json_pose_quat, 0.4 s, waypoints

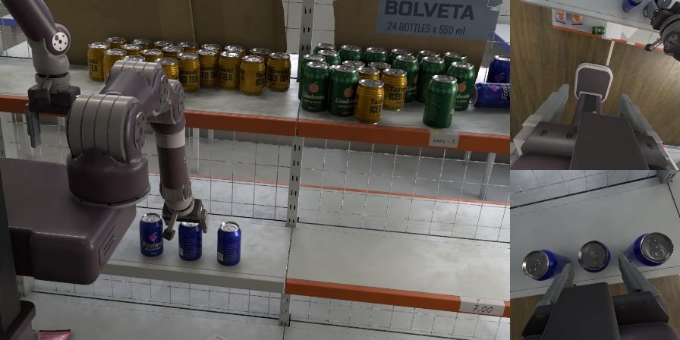R 605 -196 648, 59 -1 -81, 0 -100 1, 84. L 350 28 973, 0 0 -100, 0 -100 0, 94. Camera -783 -511 1472, 90 9 -42, 12 -99 4
{"right": {"position": [0.605, -0.196, 0.648], "rotation": [0.004, 0.951, 0.001, 0.308], "gripper": 0.084}, "left": {"position": [0.350, 0.028, 0.973], "rotation": [0.001, -1.000, 0.000, 0.001], "gripper": 0.094}}

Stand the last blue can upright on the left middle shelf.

{"right": {"position": [0.524, -0.195, 0.696], "rotation": [0.004, 0.952, 0.001, 0.306]}, "left": {"position": [0.349, 0.028, 0.973], "rotation": [0.000, -1.000, 0.000, 0.000]}}
